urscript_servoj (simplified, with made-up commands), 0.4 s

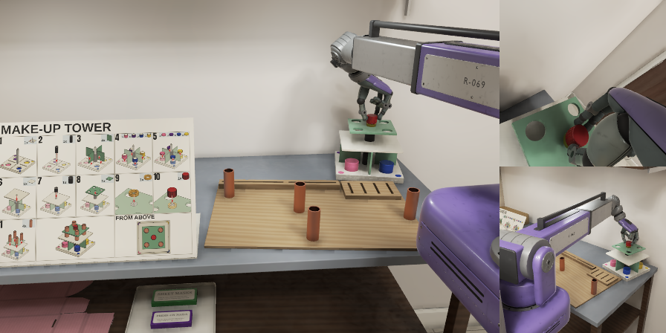R joints -8 88 232 -37 -89 90, 786 -6 173, 0 0 -100, 15 -99 0, 26, tips 15 25 122, 24 66 123, 6 67 122, -8 28 65, -18 31 57. Torso joints 695. Base. Camera -376 524 538, 91 -13 -39, -14 -99 -1
servoj([-0.1407, 1.5421, 0.232, -0.6427, -1.5453, 1.5793])
rq_move(183)
set_thumb([0.015, 0.025, 0.122])
set_index([0.024, 0.066, 0.123])
set_middle([0.006, 0.067, 0.122])
set_ring([-0.008, 0.028, 0.065])
set_little([-0.018, 0.031, 0.057])
set_torso([0.695])
set_base([0.000, 0.000, 0.0000])

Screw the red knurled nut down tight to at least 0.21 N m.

servoj([-0.0524, 1.5380, 0.153, -0.3834, -1.0062, 0.6744])
rq_move(176)
set_thumb([0.014, 0.025, 0.122])
set_index([0.024, 0.069, 0.123])
set_middle([0.006, 0.068, 0.122])
set_ring([-0.008, 0.028, 0.066])
set_little([-0.017, 0.031, 0.058])
set_base([0.000, 0.000, 0.0001])
